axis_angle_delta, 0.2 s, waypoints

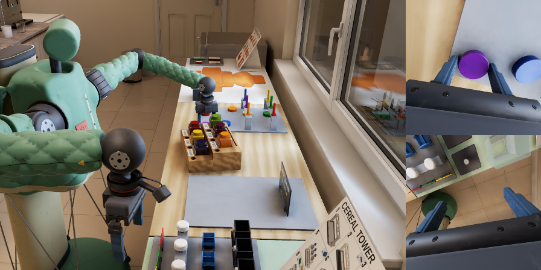R 564 -685 292, 0 0 -100, 0 -100 0, 110. L 537 542 23, 0 0 -100, 95 31 0, 59. Base. Camera 825 -1337 860, -14 89 -43, 99 17 2

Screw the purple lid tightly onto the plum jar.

right position: 0.0 0.0 0.0
left position: 0.0 0.0 0.0; rotation: -0.29 -0.93 0.22 0.1; gripper: 4.2
base: 0.0 0.0 0.0
